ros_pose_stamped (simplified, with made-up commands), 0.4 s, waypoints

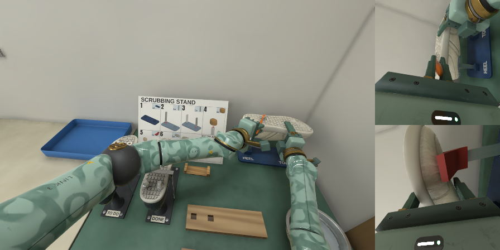R 699 -331 976, 100 -6 -1, -1 -1 -100, 76. L 623 -195 1044, 71 -68 -20, -20 9 -98, 10. Base. Head 8 39. Camera 136 11 1428, 77 11 -63, 14 -99 0
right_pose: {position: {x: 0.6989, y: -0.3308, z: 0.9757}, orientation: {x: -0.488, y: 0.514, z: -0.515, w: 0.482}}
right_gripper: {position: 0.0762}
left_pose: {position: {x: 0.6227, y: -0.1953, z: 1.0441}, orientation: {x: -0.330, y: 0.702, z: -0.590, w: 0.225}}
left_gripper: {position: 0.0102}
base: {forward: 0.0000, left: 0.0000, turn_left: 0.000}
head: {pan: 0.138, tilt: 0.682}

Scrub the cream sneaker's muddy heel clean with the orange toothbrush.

right_pose: {position: {x: 0.6982, y: -0.3298, z: 0.9749}, orientation: {x: -0.489, y: 0.513, z: -0.516, w: 0.481}}
right_gripper: {position: 0.0724}
left_pose: {position: {x: 0.6043, y: -0.1855, z: 1.0395}, orientation: {x: -0.335, y: 0.709, z: -0.582, w: 0.215}}
left_gripper: {position: 0.0000}
base: {forward: 0.0001, left: 0.0000, turn_left: 0.000}
